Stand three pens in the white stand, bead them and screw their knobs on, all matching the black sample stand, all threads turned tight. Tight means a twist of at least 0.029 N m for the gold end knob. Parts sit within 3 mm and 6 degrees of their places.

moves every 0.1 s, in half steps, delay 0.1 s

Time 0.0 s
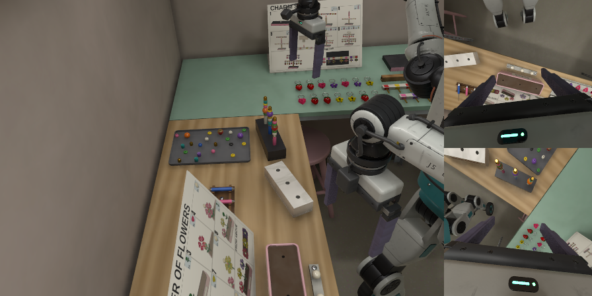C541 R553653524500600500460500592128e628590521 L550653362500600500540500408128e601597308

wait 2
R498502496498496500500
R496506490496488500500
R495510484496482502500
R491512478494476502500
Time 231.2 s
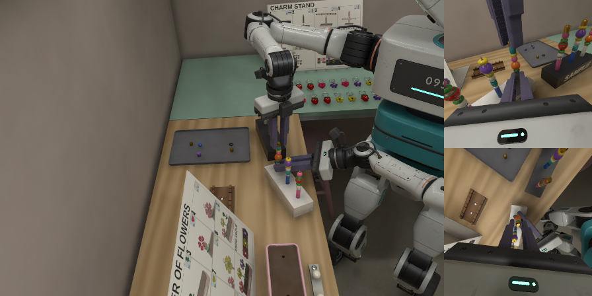C541 R525677455500600500587500549021e516617529 L522699455410535527528500596011e622659375

R500500500500392500500
R498500500500392500500
R498502500500392500500
R500502500500392500500
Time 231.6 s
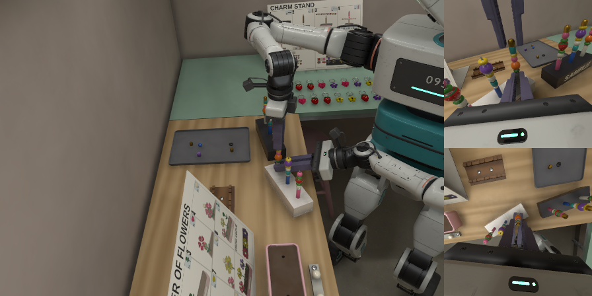C541 R525677455500600500513500599021e516617529 L522699455410535527528500596011e622659375

R500500500500390500500
R500500500500390500500e500498498
R500500500500392500500
R500500500500392500500
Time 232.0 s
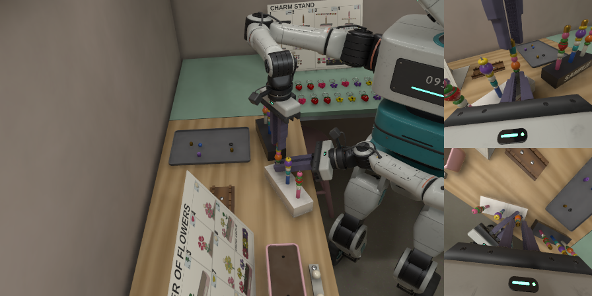C541 R525677455500600500436500577021e516618529 L522699455410535527528500596011e622659375

R500500500500392500500
R498500500500400500500e500498498
R498500500500438500500
hold
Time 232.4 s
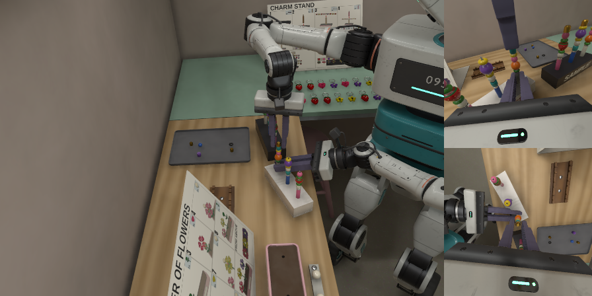C541 R525677455500600500401500512021e516618529 L522699455410535527528500596011e622659375

hold
R500500500500500502500
hold
R500500500500500500500
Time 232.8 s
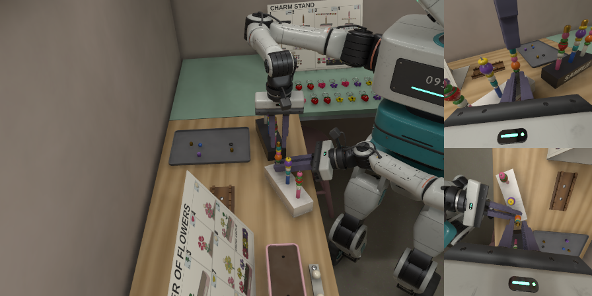C541 R525677455500600500400500508021e516618529 L522699455410535527528500596011e622659375

R500500500500500500479
hold
hold
hold
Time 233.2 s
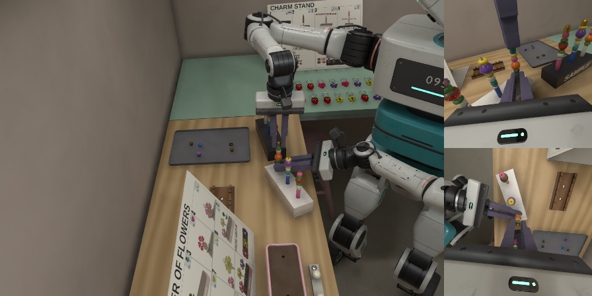C541 R525677455500600500400500508012e516618529 L522699455410535527528500596011e622659375

R500500500500508500500
R500500500500546500500
R500500500500586500500
R500500500500604500500
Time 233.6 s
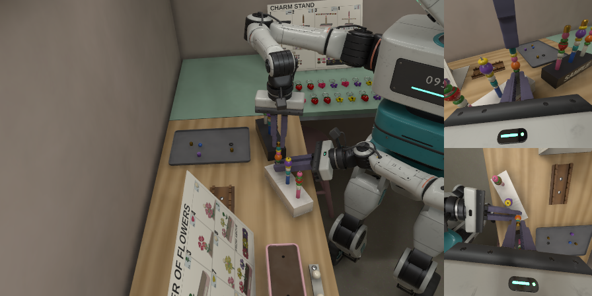C541 R525677455500600500409500541012e516618529 L522699455410535527528500596011e622659375

R498500500500608500500e502492502
R498500500500608498500
R498500500500608500500
R500500500500608500500
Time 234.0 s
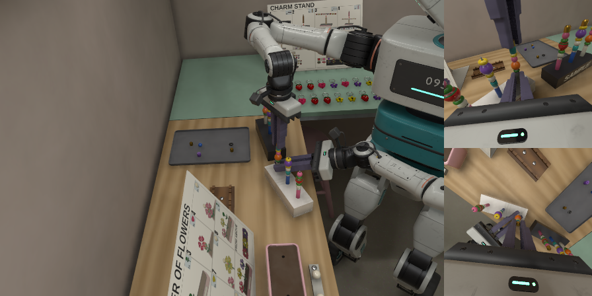C541 R525677455500600500468500595012e516617529 L522699455410535527529500596011e622659375

R500500500500608500500
R500500500500608500500
R498500500500608500500e500496498
R500500500500608500500
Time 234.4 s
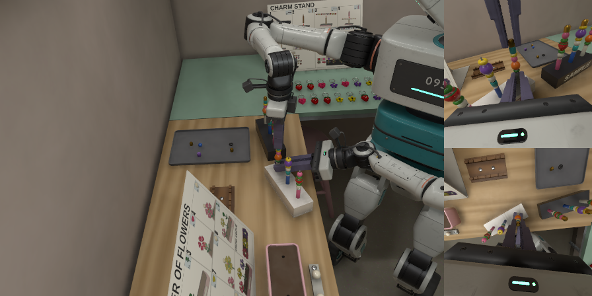C541 R525677455500600500538500592012e516618529 L522699455410535527529500596011e622659375

R500500500500608500500
R500500500500608500500
R498500500500608500500e502494500
R500500500500608500500
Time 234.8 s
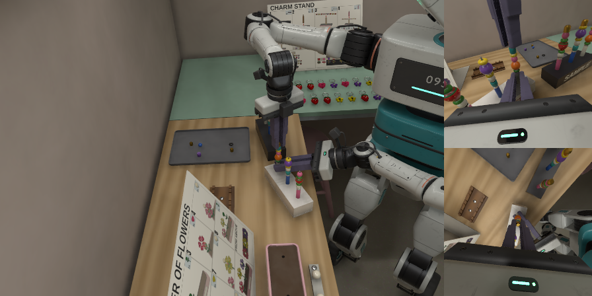C541 R525677455501600500597500525012e516617529 L522699455410535527529500596011e622659375

R500500500500608500500
R500500500500608500500
R500500500502608500500
R500500500502608500500e500492500
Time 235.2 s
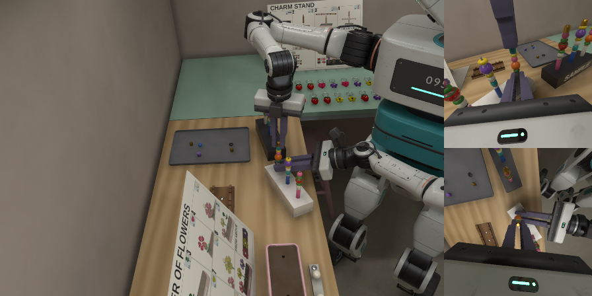C541 R525677455500600500584500446012e516617529 L522699455410535527529500596011e622659375

R500500500500608500500
R500500500500608500500
R500500500500608500500
R500500500500608500500
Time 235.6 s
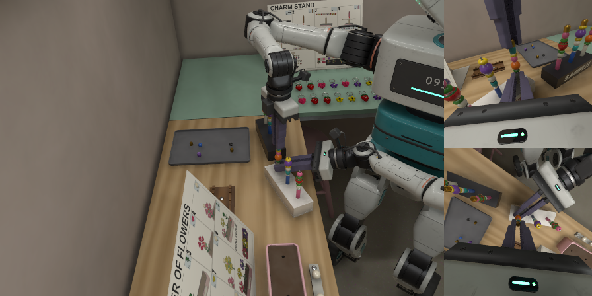C541 R525677455500600500518500402012e516616530 L522699455410535527528500596011e622659375

R500500500500608500500
R500500500502608500500e500490500
R500500500502608500500
R500500500500608500500
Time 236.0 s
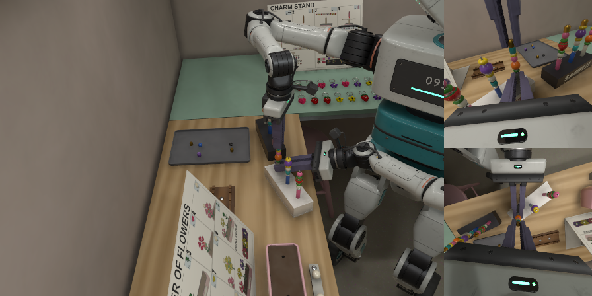C541 R525677455500600500440500420012e517615529 L522699455410534527528500596011e622659375

R500500500500600500500
R500500500500562500500
R500500500500522500500
hold
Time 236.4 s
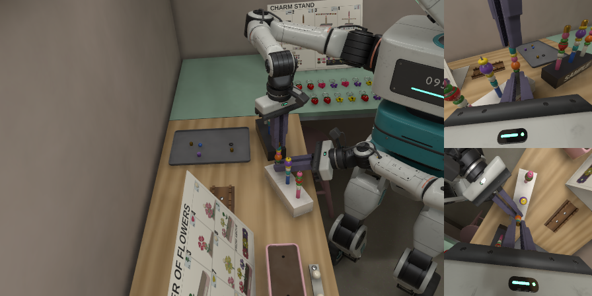C541 R525677455500600500410500457012e517616530 L522699455410535527528500596011e622659375

hold
R500500500500500500510
R500500500500500500509
hold
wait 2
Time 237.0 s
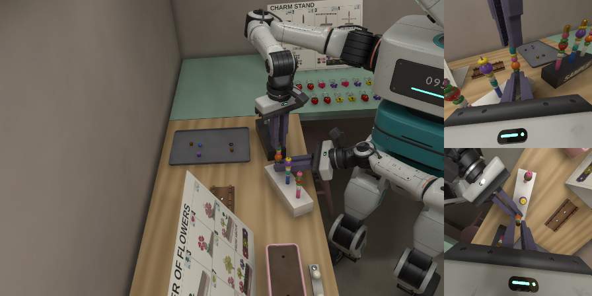C541 R525677455500600500410500457021e517616530 L522699455410535527528500596011e622659375

hold
R500500500500492500500
R500500500500456500500
R500500500500418500500
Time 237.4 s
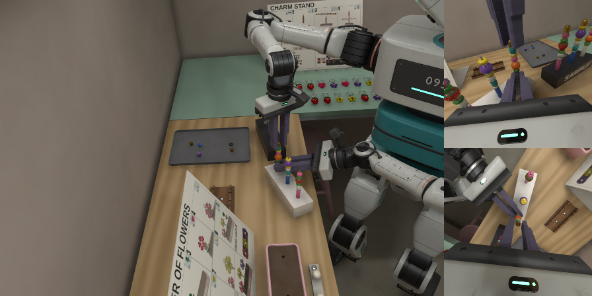C541 R525677455500600500417500445021e517616530 L522699455410535527528500596011e622659375

R498500500500400500500
R498500498500396500500e500494498
R500502500502396500500
R500500500500396500500
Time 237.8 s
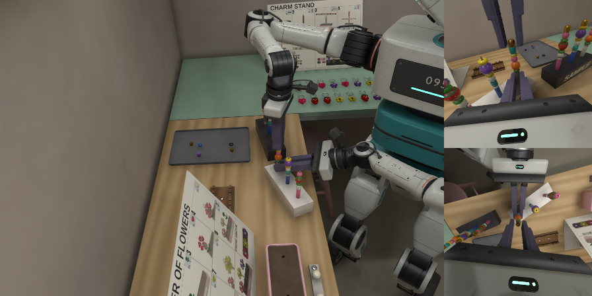C541 R525677455500600500479500402021e516616529 L522699455410535527528500596011e622659375

R500500500500396500500
R500500500500396500500
R500500500500396500500
R500500500500396500500
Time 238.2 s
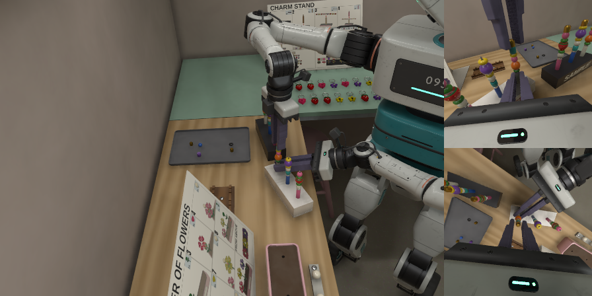C541 R525677455500600500555500416021e516617529 L522699455410535527528500596011e622659375

R500502500500396500500e502494502
R498500498500396500500
R500498498500396500500
R500500500500396498500
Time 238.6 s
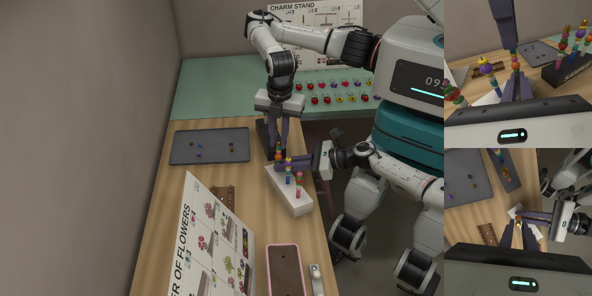C541 R525677455500600500596500471021e516616529 L522699455410535527528500596011e622659375

R500500500500396500500
R500502500500398500500
R500500500500396500500
R498500502500396500500e502496504
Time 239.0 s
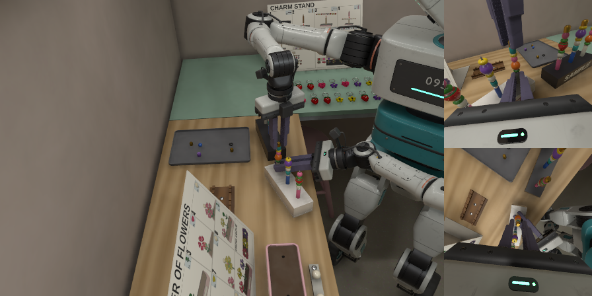C541 R525677455500600500588500547021e516617529 L522699455410535527528500596011e622659375

R500500500500396500500
R500500500500396500500
R500502500500396500500
R500500500500396500500
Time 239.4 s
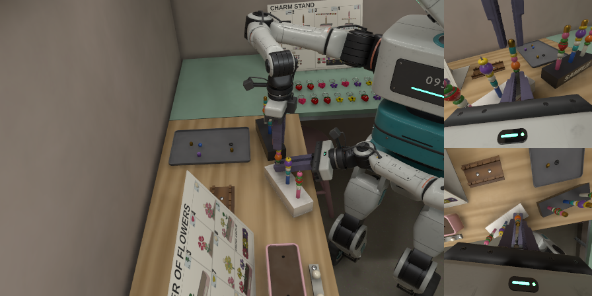C541 R525677455500600500528500596021e516617529 L522699455410535527528500596011e622659375

R500500500502396500500
R498500500502398500500
R498500500500398500500e500498498
R500500500500396500500
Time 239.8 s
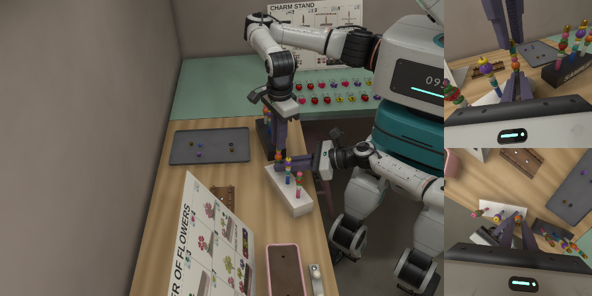C541 R525677455500600500444500583021e516618529 L522699455410535527528500596011e622659375

R500500500500396500500
R500500500500404500500
R500500500500440500500
R500500498500478500500
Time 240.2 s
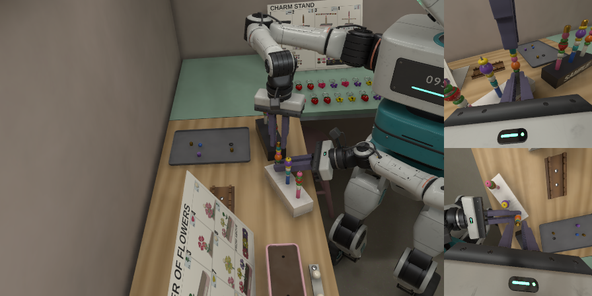C541 R525677455500600500406500534021e516618529 L522699455410535527528500596011e622659375

hold
hold
R500502500500502500479
hold
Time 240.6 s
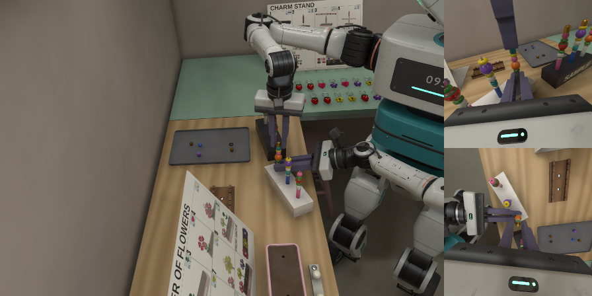C541 R525677455500600500405500530021e516618529 L522699455410535527528500596011e622659375

R500500500500500500500
hold
hold
hold
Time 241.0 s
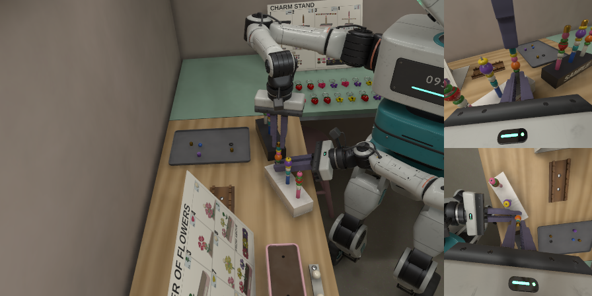C541 R525677455500600500405500530012e516618529 L522699455410535527528500596011e622659375

R500500500500508500500
R498500500500546500500e502492502
R498500500500584500500
R500500500500602500500
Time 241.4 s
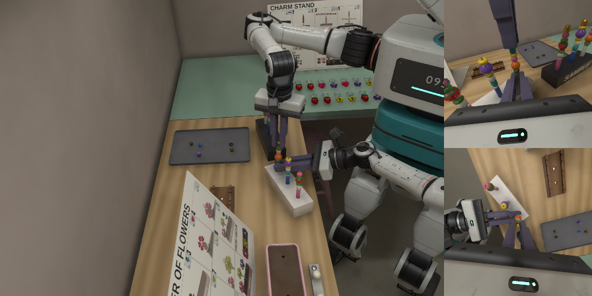C541 R525677455500600500414500552012e516618529 L522699455410535527528500596011e622659375

R500500500500606500500
R500500500500606500500
R500500500500608500500
R500500500500608500500e502492504
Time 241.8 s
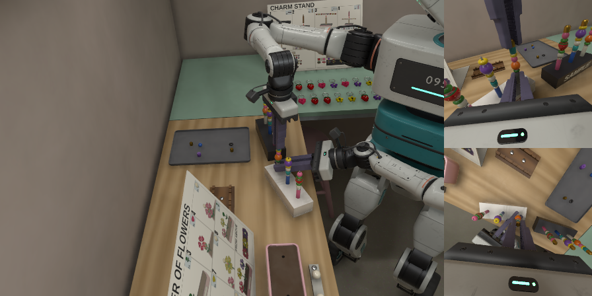C541 R525677455500600500478500597012e516618529 L522699455410535527528500596011e622659375

R500500500500606500500
R500500500500606500500
R500500500500606500500
R500500500500606500500
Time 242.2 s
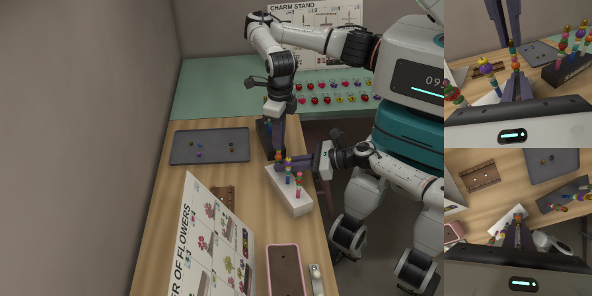C541 R525677455500600500564500577012e516617529 L522699455410535527529500596011e622659375

R500500500500608500500
R500500500500608500500
R500500500500606500500e502492504
R498500500500606500500
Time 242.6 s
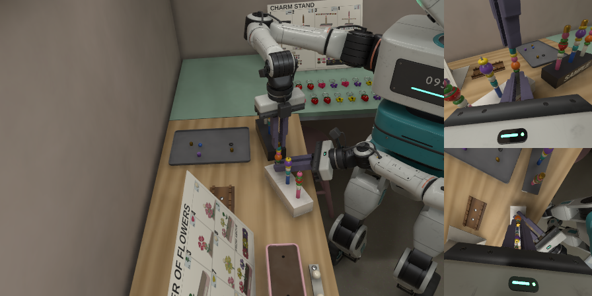C541 R525677455500600500600500507012e516616529 L522699455410535527529500596011e622659375

R498500500500608500500
R500500500500608500500
R500500500500608500500
R500500500500608500500
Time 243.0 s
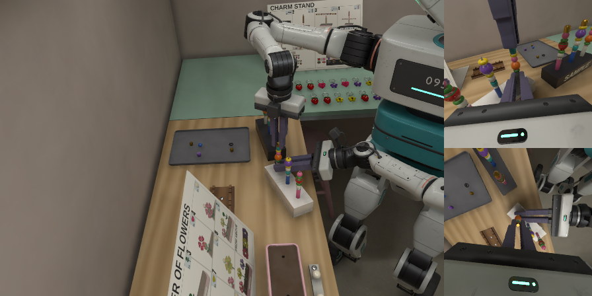C541 R525677455500600500574500432012e516617529 L522699455410535527529500596011e622659375

R498500500500608500500e502494502
R498500500500606502500
R500500500500606502500
R500500500500608500500
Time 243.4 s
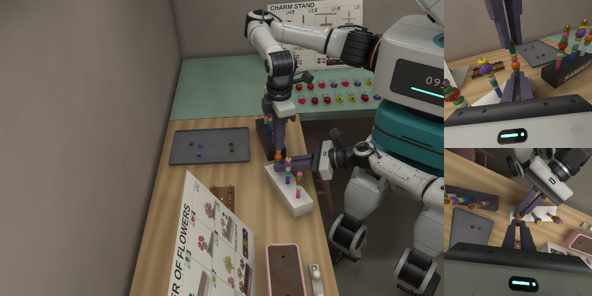C541 R525677455500600500512500401012e517616530 L522699455410535527529500596011e622659375

R500500500500608498500
R500500500500608498500
R500500500502600500500e500490500
R500500500502562500500
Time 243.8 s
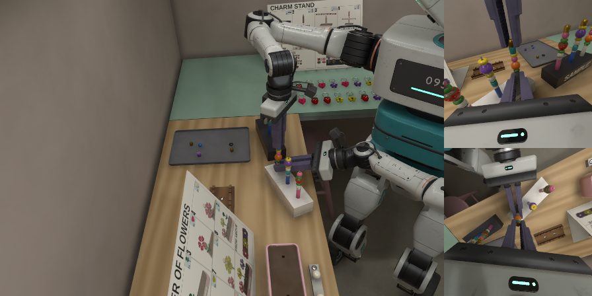C541 R525677455500600500436500423012e516617530 L522699455410535527529500596011e622659375

R500500500500522500500
hold
hold
hold
R500500500500530500500
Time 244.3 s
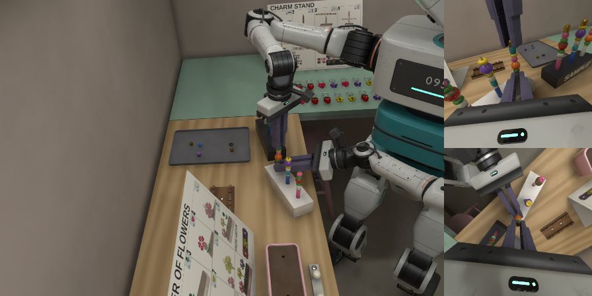C541 R525677455500600500423500436012e517615530 L522699455410535527529500596011e622659375

R500500500500554500500
R500500500500538500500
hold
R500500500500502500500
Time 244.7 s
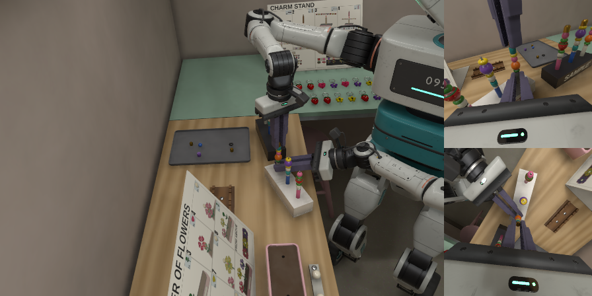C541 R525677455500600500410500457012e517615530 L522699455410535527529500596011e622659375

hold
hold
R498500500500500500509 L500502500500500498519
hold
hold
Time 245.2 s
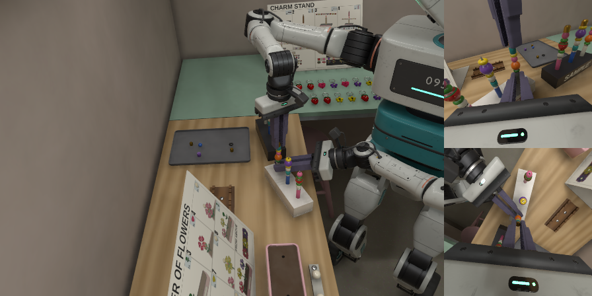C541 R525677455500600500409500458012e517616530 L522699455410535527529500596011e622659375

R500500500
hold
L500498500
hold
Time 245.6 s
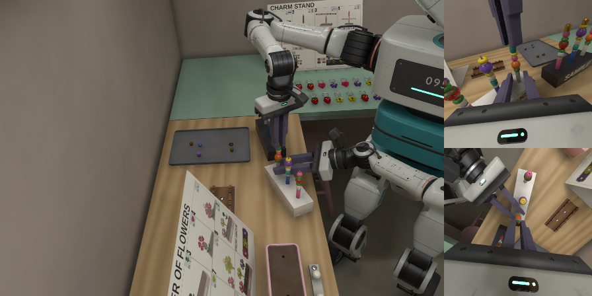C541 R525677455500600500409500458013e517616530 L522700455410535527529500596030e622659375

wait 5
R500500500500500500510
hold
hold
hold
hold
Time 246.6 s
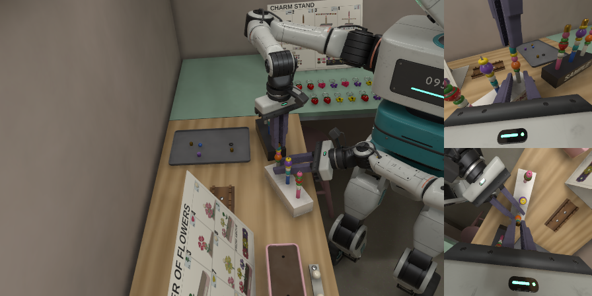C541 R525677455500600500409500458022e517615530 L522699455410535527529500596030e622659375

hold
R500488500 L510496498
R500466500 L526490493
R492460506500494500500 L539474487
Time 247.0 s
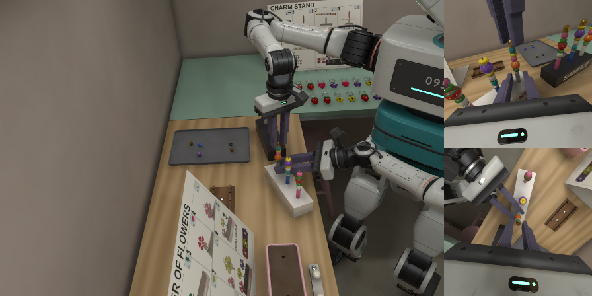C541 R524674455500600500409500458023e517615529 L525698455410535527529500596030e623658373

R477472515502482500500 L547454486
R463490525500470500500 L537432487
R457508528500464500500 L518414495
R455518530500464500500 L506406496500498498500
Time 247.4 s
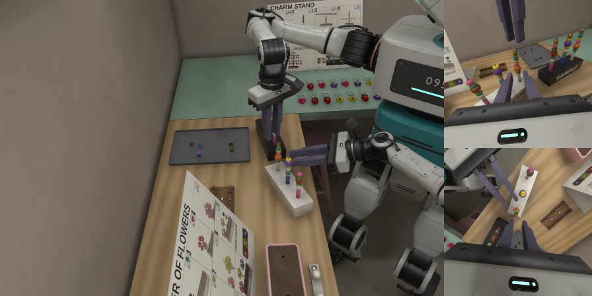C541 R519670459500600500418500443023e518616532 L532687452410535527529500596030e625653368

R455522530500464500500 L504406490498494496500
R455522530502462500500 L511428474498488492500
R457522528502462502500 L522464453497482486500
R455522528500464502500 L522510447497480484500
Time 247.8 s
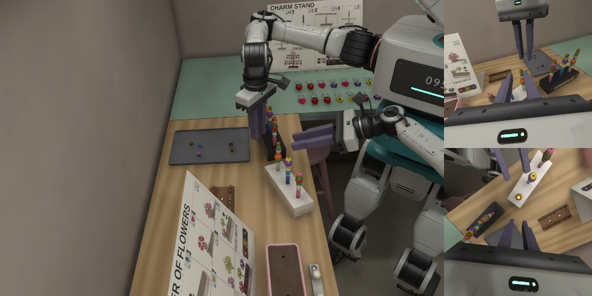C541 R509675465501600500437501422023e521620538 L535670448411540521522500597030e622638365

R455522530500464502500 L518558457496482488500
R455522530500464500500 L511588474498488492500
R455522530500462500500 L504594488e514564507
R455522530500462502500 L500582498e512558510
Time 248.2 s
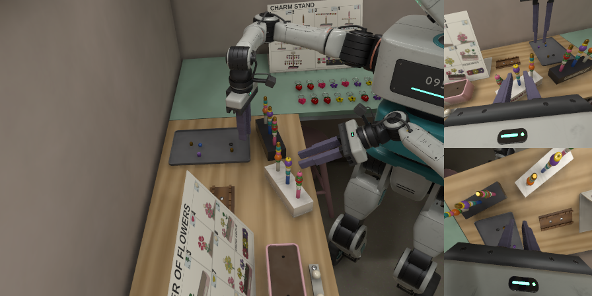C541 R498681473501600500464500407023e524623542 L538685440413548510511500599030e624644364

R455522530500464502500 L502560500
R455524530500464500500 L502536502
R453524530500464502500
R455522528500464502500
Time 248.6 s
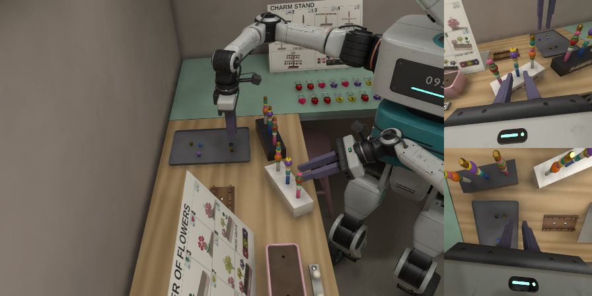C541 R489685479501600500488500401023e525624544 L538694440413548510511500599030e626649365

R457520528500462500500 L500500500
R457520528500462502500
R457522528500464502500
R457522528500464500500
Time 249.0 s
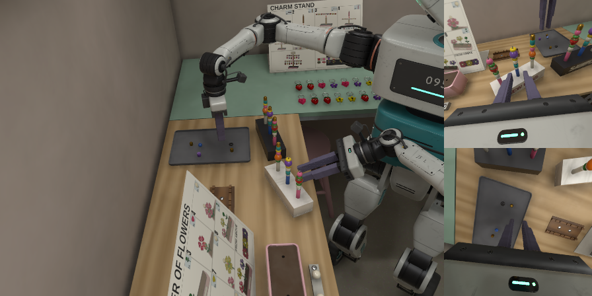C541 R479690485500600500516500401023e525625544 L538694440413548510512500599030e626649365

R457522528500462500500
R455522528500462502500
R455520530500464502500
R455520530500464502500
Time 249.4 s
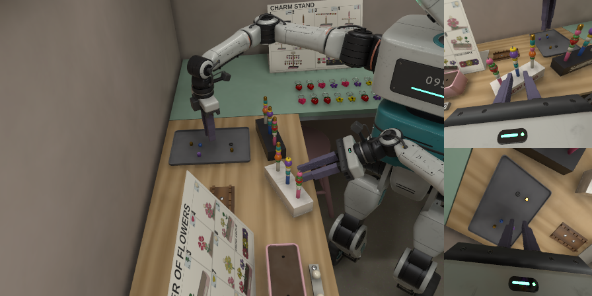C541 R469695491501600500543500410023e524625543 L538694440413548510511500599030e626649365

R455522530500464502500
R455522528500464502500
R457522528500462502500
R457522530502462502500
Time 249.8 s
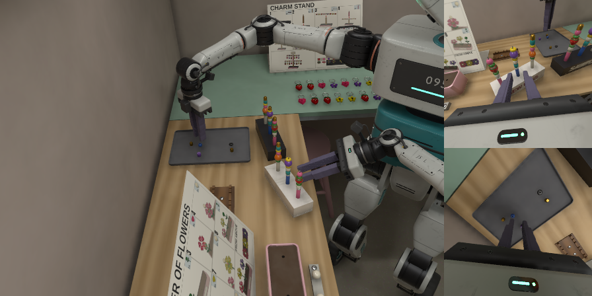C541 R458700499500600500569500428023e521624539 L538694440413548510511500599030e626649365

R455522530502464502500e483490473 Le500500500
R461518525500470500500
R471510517500476502500
R484508511500486502500
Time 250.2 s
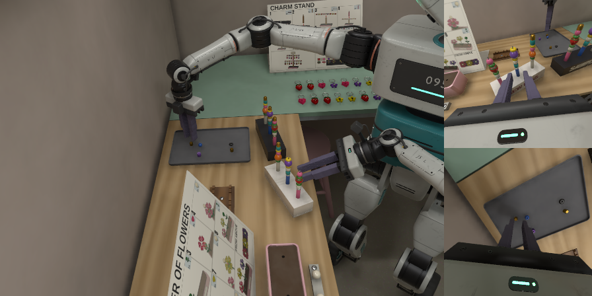C541 R450704504500600500584500445023e518623534 L538694440413548510511500599030e626649365

R492504506500494500500
hold
R500500500
hold
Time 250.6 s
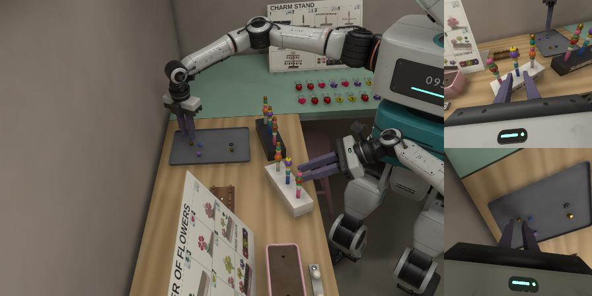C541 R449705505500600500585500448023e517623533 L538694440413548510512500599030e626649365

hold
R504518500 L486506499
R508536500 L474512501
R506540500 L466516503
R502532500 L466518503
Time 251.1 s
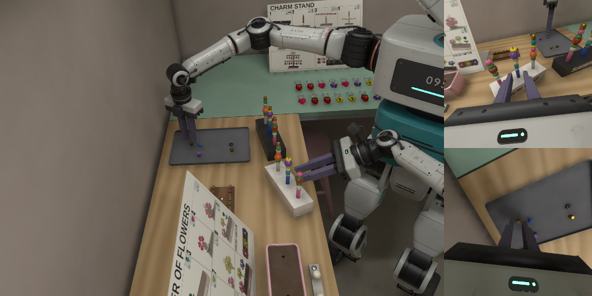C541 R450710505500600500585500448023e517624533 L534696440413548510512500599030e624650367

R500518500 L470518503
L476514503
L486506499
L496502500
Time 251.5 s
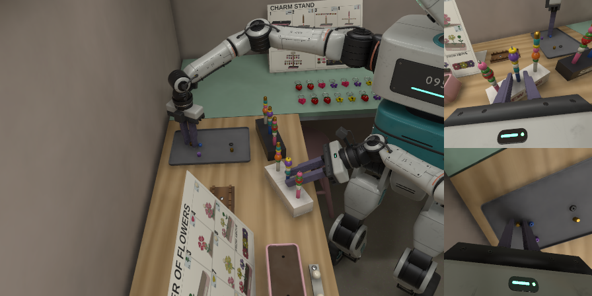C541 R450713505500600500585500448023e517624532 L528699441413548510511500599030e622651369

hold
L500500500
hold
hold
R500500500500500500497 L500500500500500500497
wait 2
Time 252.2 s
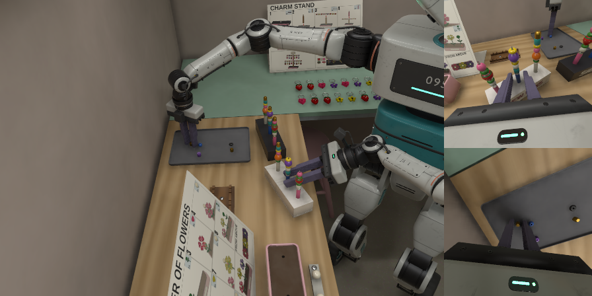C541 R450713505500600500585500448020e517624532 L528699441413548510512500599029e622651370

R500500500500500500497
L500500500500500500497
R500500500500500500497
L500500500500500500497
